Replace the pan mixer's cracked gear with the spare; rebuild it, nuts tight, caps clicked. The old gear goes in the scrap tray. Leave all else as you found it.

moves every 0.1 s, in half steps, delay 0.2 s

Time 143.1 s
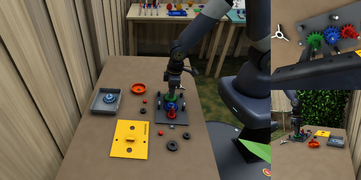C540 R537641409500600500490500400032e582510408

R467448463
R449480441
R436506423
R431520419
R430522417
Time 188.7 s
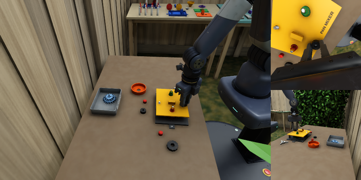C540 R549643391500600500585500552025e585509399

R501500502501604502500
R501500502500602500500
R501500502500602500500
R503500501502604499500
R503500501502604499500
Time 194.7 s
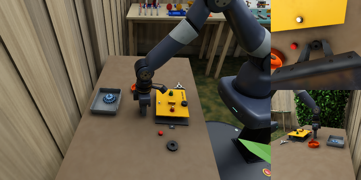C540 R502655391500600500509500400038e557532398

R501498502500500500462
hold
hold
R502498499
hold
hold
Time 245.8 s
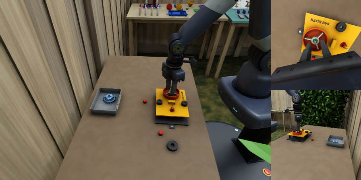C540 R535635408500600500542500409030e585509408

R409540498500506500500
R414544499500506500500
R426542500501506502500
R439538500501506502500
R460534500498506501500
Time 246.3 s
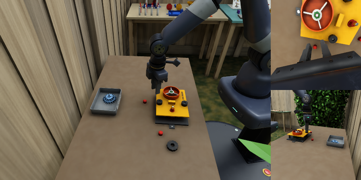C540 R513639408501600500537500407030e568520407

R476530501498504501500
R491516500501502502500
R500504500
hold
R501498502
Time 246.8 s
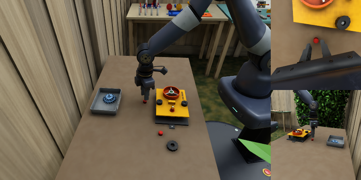C540 R505646408500600500534500406030e562526407

hold
hold
R503510501
R503522501
R500530500
R500530500
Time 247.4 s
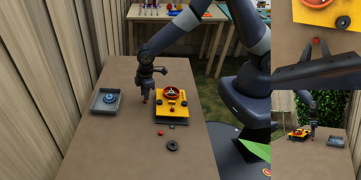C540 R505647408500600500534500406030e562526407

R502524499
R503516501
hold
R501500502
hold
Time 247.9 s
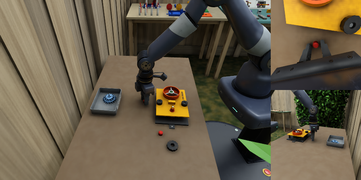C540 R505654408500600500534500406030e558530407

hold
hold
R502498499500500500470
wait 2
R501500502
R501496502
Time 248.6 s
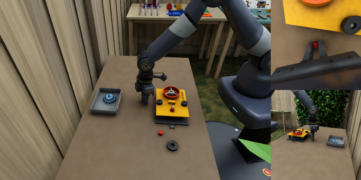C540 R505654407500600500534500406017e558530407

R501484502
R504468500
R518454500
R534442500
R555440503
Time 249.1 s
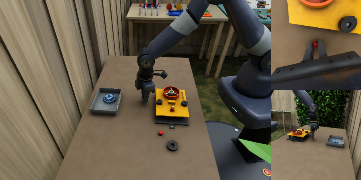C540 R505650408500600500534500406016e560528407

R573444505
R581446503
R581450503
R576456504
R567468504
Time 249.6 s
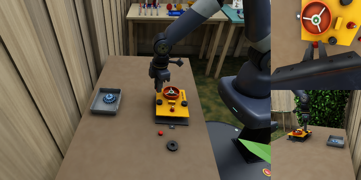C540 R522635408499600500534501406016e576514408

R548494502
R534518500
R518528500
R505524502
R501514502
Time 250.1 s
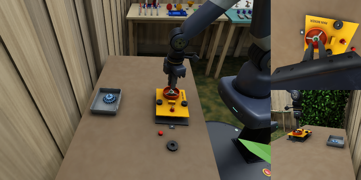C540 R536633409500600500534500406016e587508408

hold
hold
hold
R500504500
R500508500
R500510500
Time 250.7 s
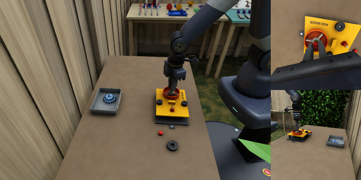C540 R536635409500600500534500406016e586508408

R500510500498502501500
hold
R501502502500500500500
hold
hold
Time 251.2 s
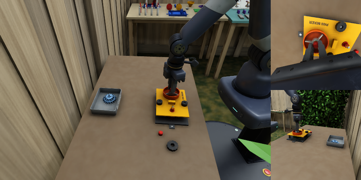C540 R536638409500600500533500406016e584509408

R500502500
R500504500500500500510
R500504500500500500507
hold
hold
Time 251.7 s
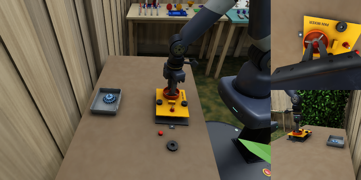C540 R536638409500600500533500406026e583510408

R503496501
R503482501
R503472501
R501478502
hold
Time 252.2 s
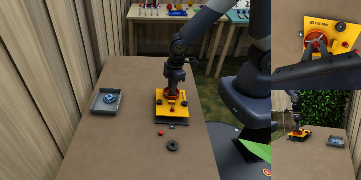C540 R536636409500600500533500406023e584509408

hold
R500500500500500500476
hold
hold
hold
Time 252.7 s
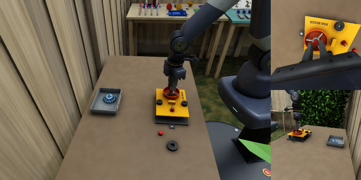C540 R536634409500600500533500406016e586508408

hold
hold
hold
R503506501
R503514501
R500522500
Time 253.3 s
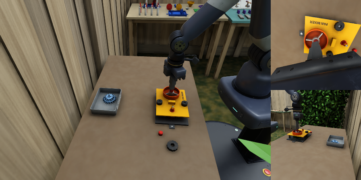C540 R536634409500600500533500406000e586508408

R500532500
R500532500
R500532500
hold
hold
R500502500499500498540
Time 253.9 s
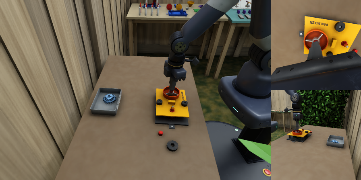C540 R537635409500600500533500406000e585509408

R501474497500498500540
R498456479500492500540
R495456455500484500540
R491484430500478500536
R490508411498474501500
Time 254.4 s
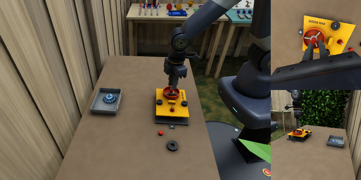C540 R536630406500600500537500407023e589507407

R488524403498472501500
R488526403500470500500
R489526404500468500500
R489526404498468501500
R489526404498466501500
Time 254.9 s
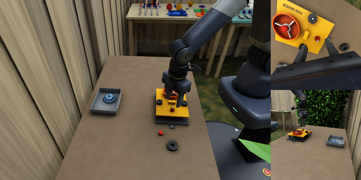C540 R533634379500600501562500422055e584510394

R490526406498466501500
R490524411498468501500
R490524415499470498500
R493522429499474498500
R495524446498478501500
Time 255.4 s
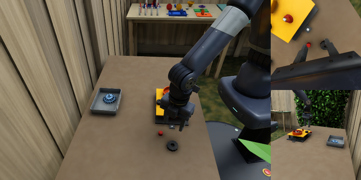C540 R530641353500600501583500444055e577518380

R496526466498482501500
R498526483498488501500
R500516496498494501500
hold
hold
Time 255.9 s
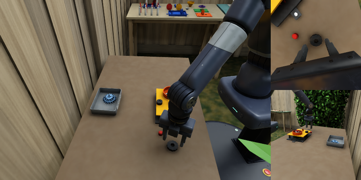C540 R529647345500600500590500456055e574523374

R501498502
hold
hold
hold
R502498504
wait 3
R501510502
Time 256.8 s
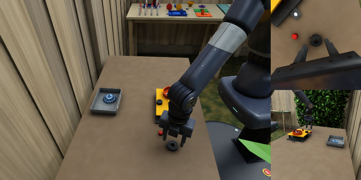C540 R529647345500600500590500457055e574523374

R501522502
R500526500
R501524502
R501520502
R501514502
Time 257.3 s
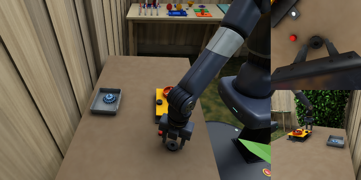C540 R529652345500600500590500457055e571526372

R503508501
hold
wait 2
R501498502500500500460
R501498502500500500460
R500498500500500500460
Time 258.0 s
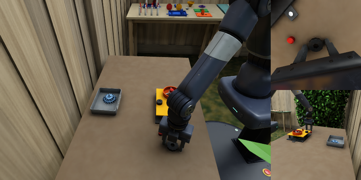C540 R529655345500600500590500457055e570528371

R501498502500500500460
R501498502500500500490
R501498502500500500490
R500490504500500500490
R502476508500504500500
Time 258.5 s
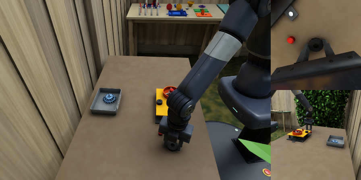C540 R529654345500600500590500457041e570528371

R504460521500506500500
R506448542500508500500
R509444565500508500500
R512446584500510500500
R514448592500510500500
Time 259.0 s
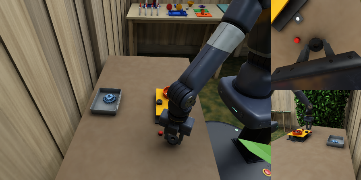C540 R530647349500600500588500453041e574522376

R515450594500510500500
R513456590502508499500
R513464586502508499500
R510488567502506499500
R505522540500504500500
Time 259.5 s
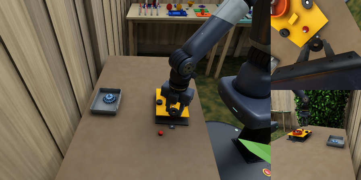C540 R533633375500600500583500445041e586510394

R503540519500504500500
R503536505
R501522502
hold
hold
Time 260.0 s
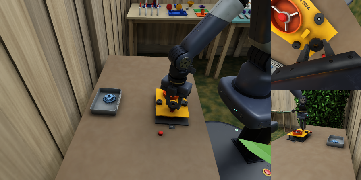C540 R534638383501600500581499442041e582511395

hold
R500506500
R500510500501500502500
R502508499
hold
